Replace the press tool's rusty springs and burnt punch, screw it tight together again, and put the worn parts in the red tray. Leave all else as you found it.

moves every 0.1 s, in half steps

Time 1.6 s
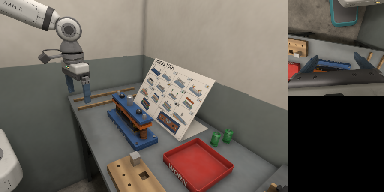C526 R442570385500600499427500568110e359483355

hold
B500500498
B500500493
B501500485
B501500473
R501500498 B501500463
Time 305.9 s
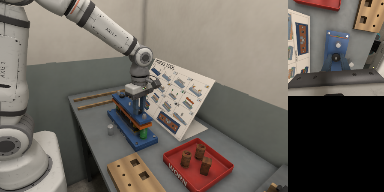C526 R498590393500600500424500435025e426486358

R500500497500608500500
R500500497500608500500
R500500497500610500500
R500500497500610500500
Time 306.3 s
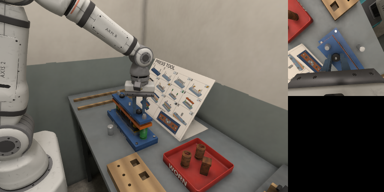C526 R498590393500600500400500510025e425486358

R500500497500610500500
R500500497500610500500
R498500499500610500500
R498500499502608501500
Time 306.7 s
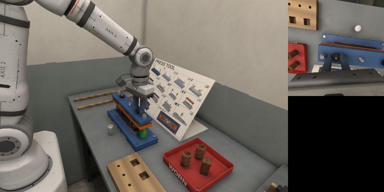C526 R498590393500600500438500578025e425486358

R498500499502608501500
R498500499502610501500
R498500499502610501500
R498500499502610501500
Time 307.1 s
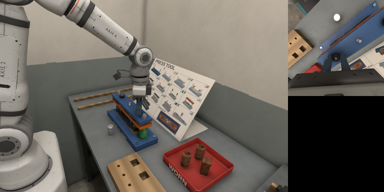C526 R498590393500600500512500599025e425486358

R498500499502610501500
R501500498502612501500
R501500498502604501500
R500500497500566500500
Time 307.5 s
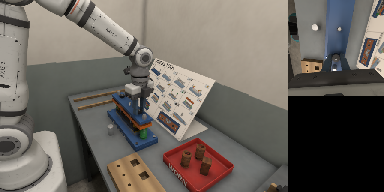C526 R498590393500600500579500562024e426486358

R498500499500526500500
hold
hold
R498500499500502500510
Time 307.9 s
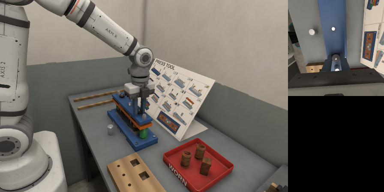C526 R498590393500600500585500553024e425486358

R498500499500502500509
hold
hold
hold
hold
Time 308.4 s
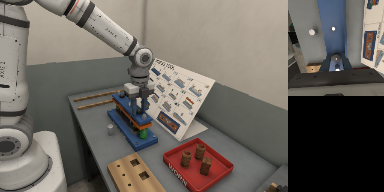C526 R498590393500600500585500552033e425486357

R500484500500484500500
R500468500500470500500
R497456508500464500500
R491454516500464500500
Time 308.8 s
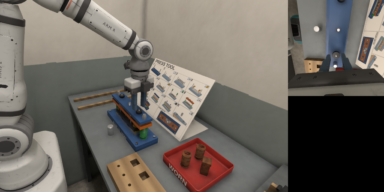C526 R497583394500600500573500568033e423485356

R483462530500464500500
R476472539500462500500
R471482546500462500500
R470488547500464500500
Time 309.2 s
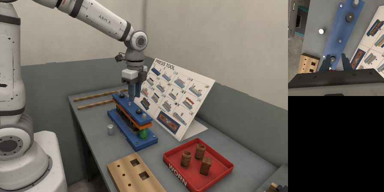C526 R492578402500600500551500586033e420484357

R470492547500464500500
R472496549500464500500
R472498549500464500500
R470500547500464500500
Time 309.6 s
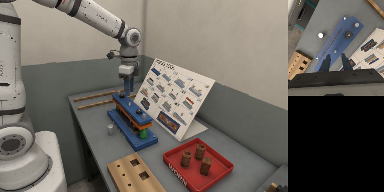C526 R486577412500600500527500596033e418484359

R470502547500464500500
R470506547502464501500
R470510547502466501500
R472514544500466500500
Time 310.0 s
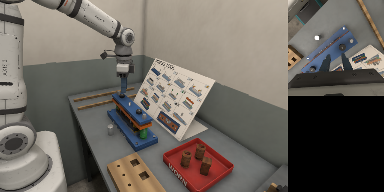C526 R479579422500600500501500600033e419485362

R476524539500464500500
R482534531500466500500
R490540517500478500500
R496538505502490501500
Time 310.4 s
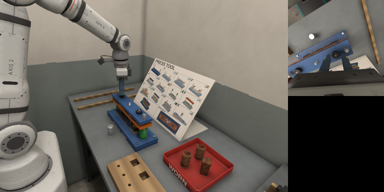C526 R476586428500600499481501598033e420486366

R500532500
R501524498
R500514500
hold
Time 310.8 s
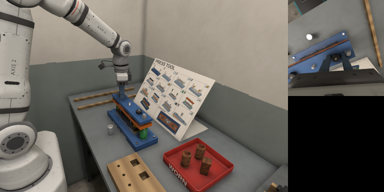C526 R476590428499600500480500598033e422487368

hold
R500498500500500500467
hold
hold
R500500500
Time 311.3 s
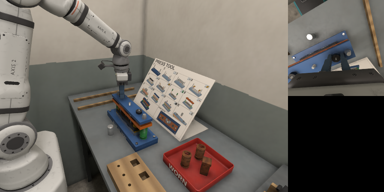C526 R476590427499600500480500598025e422487368

hold
hold
R500500500500528500500
R500500500500558500500
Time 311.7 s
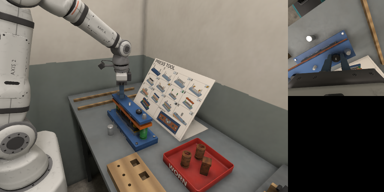C526 R476590428500600500492500600025e422487368

R500500500500574500500
R500500500500570500500
R500500500500544500500
hold
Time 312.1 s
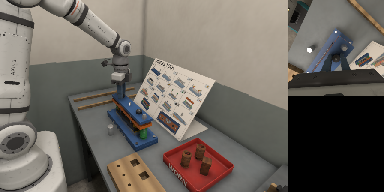C526 R476590428500600500530500595024e422487368

hold
hold
R500500500500502500510
R500500500500502500509
hold
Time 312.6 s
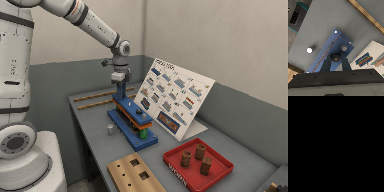C526 R476590428500600500531500595033e422487368

hold
hold
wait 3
R500482500500488500500
R500464497500474500513
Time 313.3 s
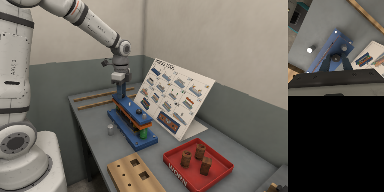C526 R477589428500600500528500596033e422487367

R495448486500466500500
R490446473500466500500
R484464448500466500500
R477492423500466500500
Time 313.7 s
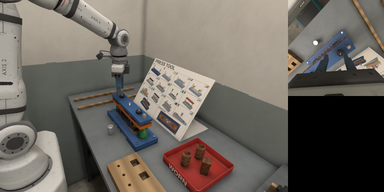C526 R474579422500600500504500600046e416484360

R472518410500466500500
R473538413500466500500
R476562425498466499500
R481578441498468499500
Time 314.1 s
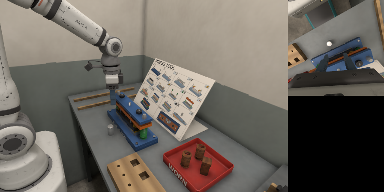C526 R469587404500600500479500598046e408483351

R487588460498468499500
R492586474500466500500
R497570488499466502500
R499548494498470499500
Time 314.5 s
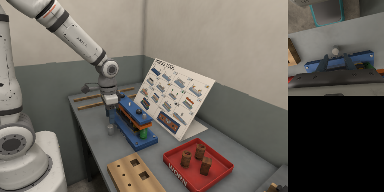C526 R467605398499600500455500589046e414483355

R500526500498480499500
hold
hold
hold
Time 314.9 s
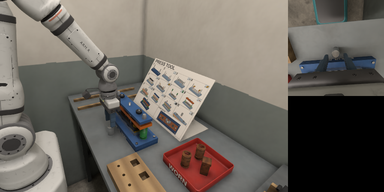C526 R467608398500600499447500585046e416484357

R500508497
R500520497
R500536497
R500548500
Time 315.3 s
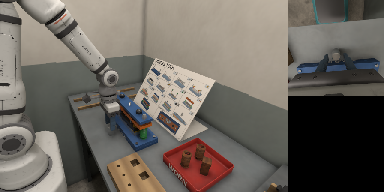C526 R467614397500600499448500585046e419485359

R502544501
R500530500
R498514499
hold
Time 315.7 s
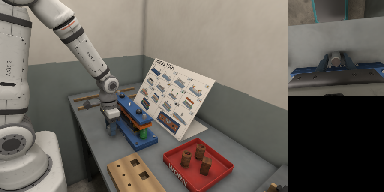C526 R467619397500600499448500585046e424486363

hold
R500498500500500500460
R500498500500500500460
R500500500500500500460
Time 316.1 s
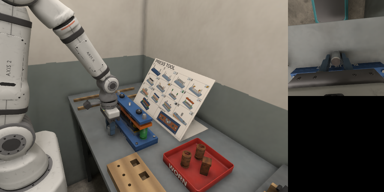C526 R467619397500600499448500585030e424486363

R500500500500500500465
hold
hold
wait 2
R500486500500486500500
